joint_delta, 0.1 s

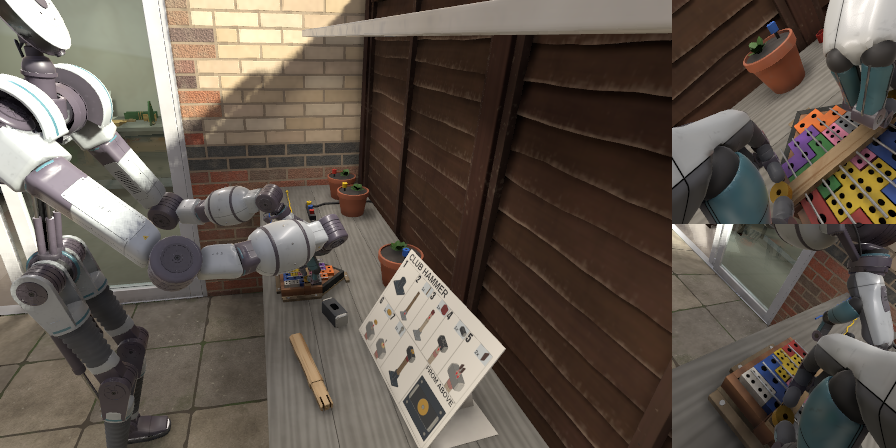R joints 55 19 -44 61 78 -87 -86, 715 -83 830, 0 0 -100, -33 95 0, 8, tips 24 37 133, 27 76 134, 9 54 89. L joints 30 13 -25 93 10 -72 17, 716 88 827, 0 2 -100, -99 16 0, 8, tips 25 -37 132, 27 -77 135, 9 -54 88. Torso joints 562. Base. Camera 570 -1225 1571, 19 89 -42, 98 -20 2

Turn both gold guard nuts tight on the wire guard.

R426541547624424635770496t501503499i500497499m500500497 L548568462456755557229492t500497499i500504499m500500496 B500500500
